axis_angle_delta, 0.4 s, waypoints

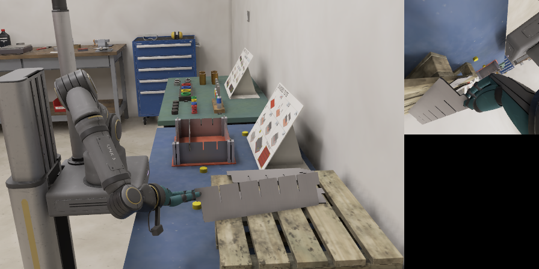R 339 -254 947, 97 23 0, -21 88 -43, 0, tips 12 35 104, 20 46 105, 6 46 106. Base. Camera 331 -1241 1444, 3 95 -32, 100 -4 -3

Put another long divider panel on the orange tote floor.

position: 0.6 -2.7 0.4; rotation: 0.98 0.22 0.01 22.9; thumb: 0.2 1.6 -0.7; index: -0.2 -0.8 -0.4; middle: -0.1 -1.0 -0.6
base: 0.0 0.0 0.0
